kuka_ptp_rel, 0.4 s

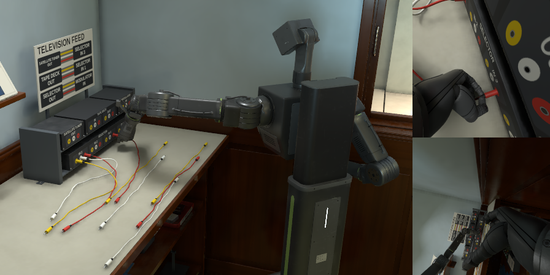R joints -48 10 7 126 131 -57 1, 244 -116 63, 2 86 50, 98 8 -18, 81, tips 13 -11 103, 18 89 104, 4 90 105, -10 90 102, -23 87 86. L joints 96 61 -115 73 -104 56 -3, 622 495 46, 81 -4 -58, 49 -49 72, 0, tips 13 -32 90, 16 -45 93, 5 -36 55, -8 -34 50, -18 -33 45. Torso joints 631. Base. Camera -1489 1171 892, 83 -43 -36, -45 -89 3

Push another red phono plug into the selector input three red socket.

R: PTP_REL {A1 0.05, A2 0.00, A3 -0.07, A4 0.01, A5 -0.08, A6 0.09, A7 0.03}
L: PTP_REL {A1 -0.02, A2 0.05, A3 0.03, A4 0.08, A5 -0.03, A6 0.02, A7 0.04}
L: GRIP(0.2)
L: SET_middle({middle_x 0.1, middle_y -0.5, middle_z -1.0})
L: SET_ring({ring_x -0.9, ring_y -0.9, ring_z -1.5})
L: SET_little({little_x -0.2, little_y -0.1, little_z -1.4})
